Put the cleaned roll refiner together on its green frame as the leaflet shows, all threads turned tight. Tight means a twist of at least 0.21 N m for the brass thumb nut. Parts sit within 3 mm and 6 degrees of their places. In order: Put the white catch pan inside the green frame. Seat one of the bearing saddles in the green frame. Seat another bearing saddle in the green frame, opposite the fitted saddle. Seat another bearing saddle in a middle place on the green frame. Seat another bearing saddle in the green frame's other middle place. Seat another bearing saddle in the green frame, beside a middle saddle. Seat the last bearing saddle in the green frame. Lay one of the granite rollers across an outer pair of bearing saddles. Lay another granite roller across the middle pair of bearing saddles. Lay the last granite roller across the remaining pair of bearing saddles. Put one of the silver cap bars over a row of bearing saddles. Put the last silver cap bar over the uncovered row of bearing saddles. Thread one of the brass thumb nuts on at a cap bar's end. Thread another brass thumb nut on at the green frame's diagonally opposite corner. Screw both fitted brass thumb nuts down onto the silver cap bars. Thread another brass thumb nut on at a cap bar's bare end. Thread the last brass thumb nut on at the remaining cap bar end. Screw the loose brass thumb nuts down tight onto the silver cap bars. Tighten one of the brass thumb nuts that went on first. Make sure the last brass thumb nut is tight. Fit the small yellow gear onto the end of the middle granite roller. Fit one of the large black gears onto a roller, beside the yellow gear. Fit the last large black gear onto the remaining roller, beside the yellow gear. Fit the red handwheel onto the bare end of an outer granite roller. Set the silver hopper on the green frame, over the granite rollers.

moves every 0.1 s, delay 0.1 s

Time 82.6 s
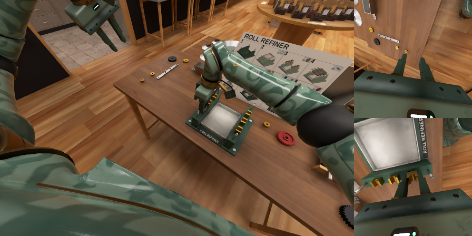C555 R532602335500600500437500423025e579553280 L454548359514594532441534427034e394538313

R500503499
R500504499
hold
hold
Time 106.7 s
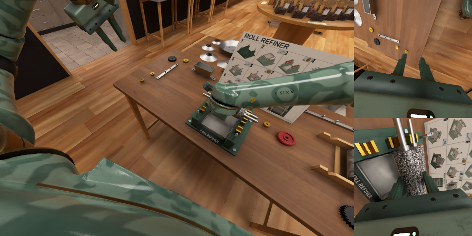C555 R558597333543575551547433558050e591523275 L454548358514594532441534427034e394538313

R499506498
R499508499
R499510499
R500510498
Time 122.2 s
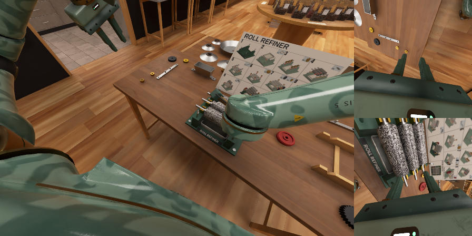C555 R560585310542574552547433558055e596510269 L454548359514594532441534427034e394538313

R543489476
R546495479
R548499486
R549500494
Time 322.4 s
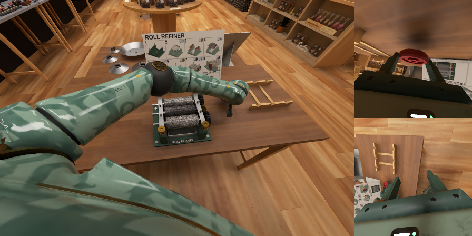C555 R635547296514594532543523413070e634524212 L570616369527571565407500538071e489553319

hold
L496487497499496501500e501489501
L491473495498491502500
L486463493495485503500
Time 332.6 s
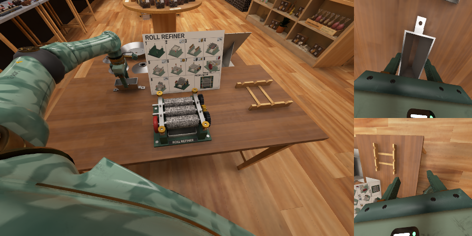C555 R635547296514594532543523413070e634524212 L428616393499600500513500401060e412547325

L500496500500500500490
L500489499500500500490
L500482499
L500477499
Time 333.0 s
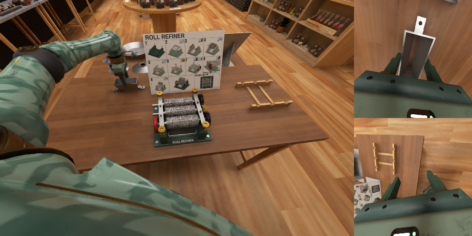C555 R635547296514594531543523413070e634524212 L428614393499600500513500401060e411546324

L500480500
L500489500
hold
hold
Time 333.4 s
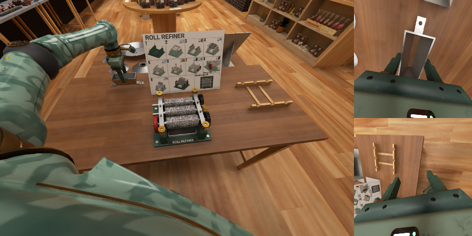C555 R635547296514594532543523413070e634524212 L428607394499600500513500401060e410544324

L504489495e495492498
L510478491e491487495
L516469487e491485495
L520463484
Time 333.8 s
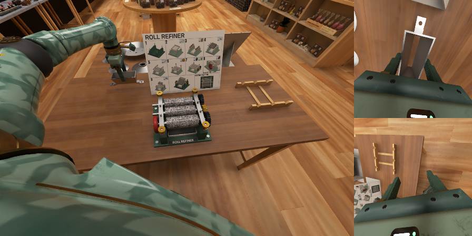C555 R635547296514594531543523413070e634524212 L430603392499600500513500401060e408540323

L523460482
L525459481
L529463478500500500500
L533470475
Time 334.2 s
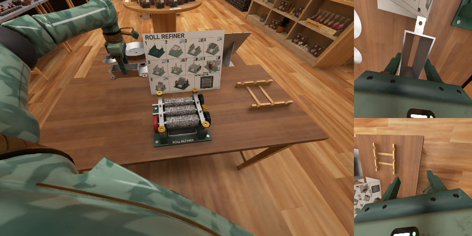C555 R635547296514594531543523413070e634524212 L440586385499600500513500401060e405534321

L537478473
L540486471
L541493469
L541497469
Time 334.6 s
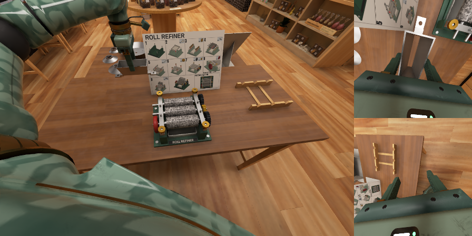C555 R635547296514594531543523413070e634524212 L458577372499600501513501401060e407528322

L542498469
L542499469e516490507
L542499469
L541500469
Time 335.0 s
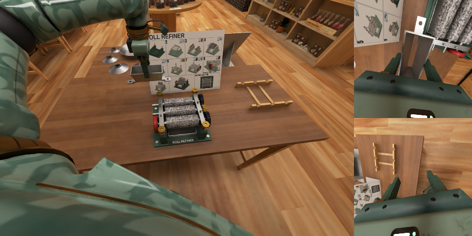C555 R635547296514594531543523413070e634524212 L476576359499600500513501401060e414524325

L541502469
L541504469
L539506471
L536508474
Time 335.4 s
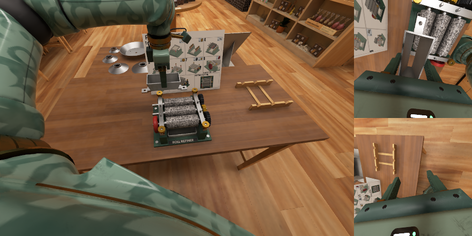C555 R635547296514594531543523413070e634524212 L492577347499600500513500401060e423522328

L527510480
L517509487
L508506493
L502504497
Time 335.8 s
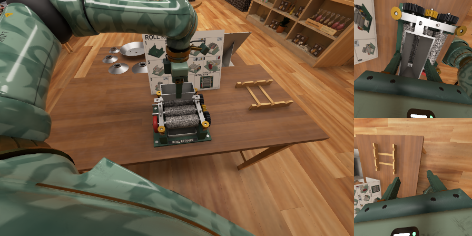C555 R635547296514594531543523413070e634524212 L504582338499600500513500401060e433523331

L500502499
hold
hold
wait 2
L500500501
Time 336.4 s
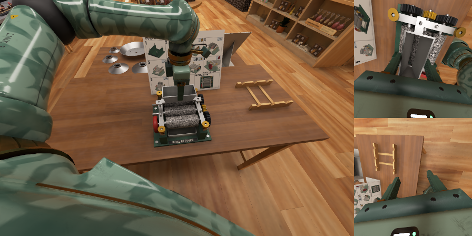C555 R635547296514594532543523413070e634524212 L505583338500600500513500401060e433523331

L501502501499499500500
L502503500
L501503500
L500502500
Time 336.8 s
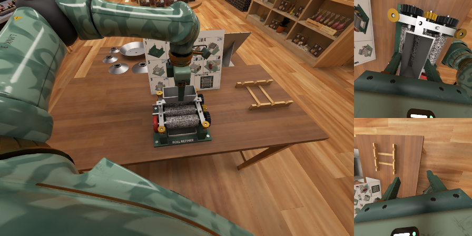C555 R635547296514594531543523413070e634524212 L505585338499600499514499401060e434524331

L500502500
L500503499
L500504499
hold
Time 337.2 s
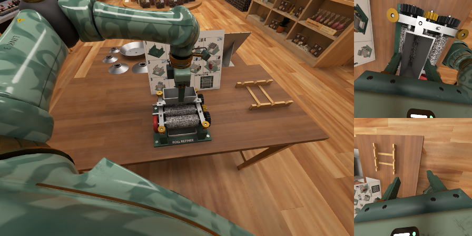C555 R635547296514594532543523413070e634524212 L505586339499600499514499401060e434525331

hold
hold
L499502499
L500505499
L500505500
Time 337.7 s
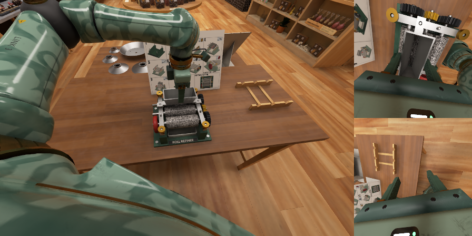C555 R635547296514594532543523413070e634524212 L505587339499600499514499401060e434526331

L500504500
L499502499
hold
hold
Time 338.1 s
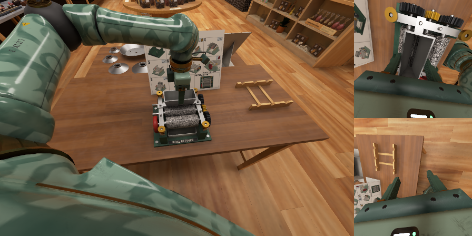C555 R635547296514594532543523413070e634524212 L505589339499600499514499401060e434527332

L500501500500500500510
L500501499500500500509
hold
hold
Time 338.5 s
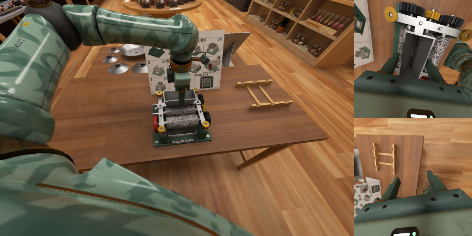C555 R635547296514594532543523413070e634524212 L505590339499600499514499401070e434527332

L499498500
L499494500
L500489500
L500486499
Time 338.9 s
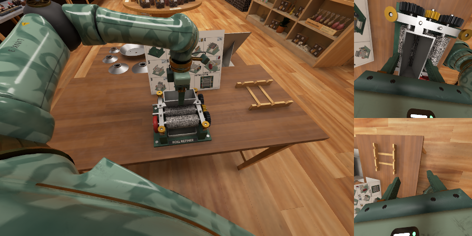C555 R635547296514594532543523413070e634524212 L505589339499600499514499401069e434527331

L499483497
L496477492
L494472488
L493468485
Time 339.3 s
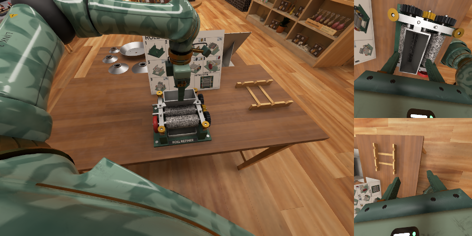C555 R635547296514594532543523413070e634524212 L505581337500600499514499401069e433522330

L493467484
L494472486
L495479490
L497488494
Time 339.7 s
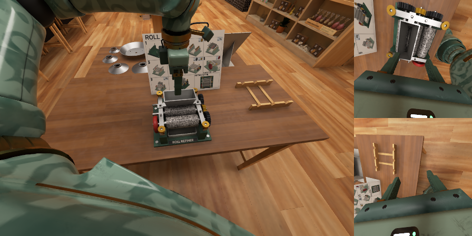C555 R635547296514594532543523413070e634524212 L502566330500600500514500401069e430512327

hold
hold
hold
hold
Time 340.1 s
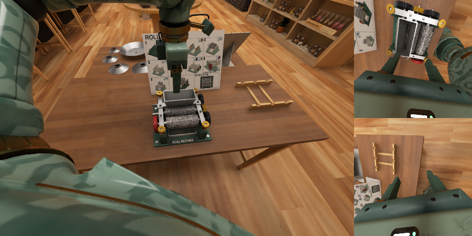C555 R635547296514594532543523413070e634524212 L501564329500600499514499401069e429511326

hold
hold
hold
hold
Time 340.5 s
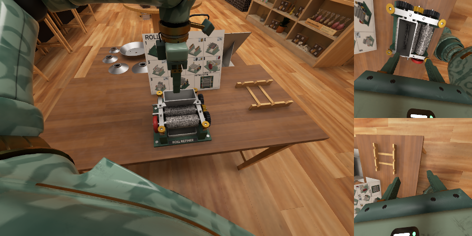C555 R635547296514594532543523413070e634524212 L501565329500600499514499401069e429511326

hold
hold
hold
hold
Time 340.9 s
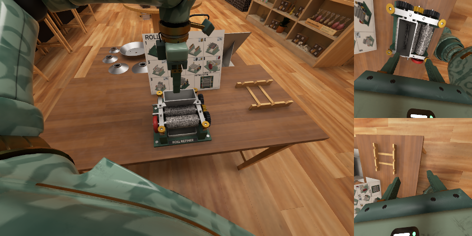C555 R635547296514594532543523413070e634524212 L501565329500600499514499401069e429511326

done
